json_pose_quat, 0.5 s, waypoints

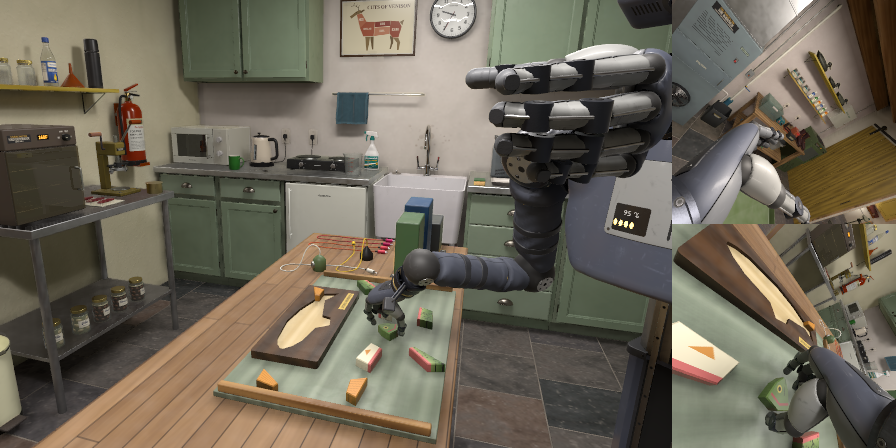R 210 -467 856, -32 -13 -94, 33 -94 2, 40, tips 15 9 124, 15 85 125, 6 43 74, -10 40 65, -21 39 59. L 572 78 1371, 77 -63 -1, -63 -77 12, 96, tips 15 12 123, 21 -106 124, 4 -106 125, -13 -107 122, -28 -104 102. Base. Camera 826 288 1358, -51 -82 -26, -85 53 1
{"right": {"position": [0.210, -0.467, 0.856], "rotation": [0.037, 0.971, 0.162, -0.170], "gripper": 0.040, "thumb": [0.015, 0.009, 0.124], "index": [0.015, 0.085, 0.125], "middle": [0.006, 0.043, 0.074], "ring": [-0.010, 0.040, 0.065], "little": [-0.021, 0.039, 0.059]}, "left": {"position": [0.572, 0.078, 1.371], "rotation": [0.275, 0.683, -0.201, 0.647], "gripper": 0.096, "thumb": [0.015, 0.012, 0.123], "index": [0.021, -0.106, 0.124], "middle": [0.004, -0.106, 0.125], "ring": [-0.013, -0.107, 0.122], "little": [-0.028, -0.104, 0.102]}, "base": [0.000, 0.000, 0.000]}

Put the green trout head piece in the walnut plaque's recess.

{"right": {"position": [0.210, -0.467, 0.850], "gripper": 0.039, "thumb": [0.015, 0.011, 0.124], "index": [0.015, 0.083, 0.125], "middle": [0.006, 0.044, 0.074]}, "left": {"position": [0.572, 0.078, 1.370]}}
